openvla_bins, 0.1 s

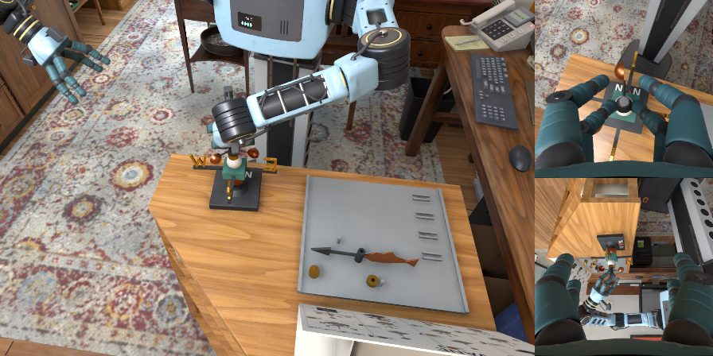R -423 -236 888, 63 57 52, 13 -74 65, 112, tips 19 -66 131, 19 66 131, -19 66 131, -19 -66 131. L -84 -97 891, -11 3 99, 99 -11 11, 33, tips 19 25 131, 19 -24 131, -19 -17 133, -19 18 133. Base. Camera 1584, 1 -66 -75

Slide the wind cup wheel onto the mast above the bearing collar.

128 128 128 128 128 128 255 128 128 128 128 128 128 128 128 128 128 128 128 128 128 128 128 128 128 94 128 130 128 128 126 128 128 126 127 128 130 127 128 128 128
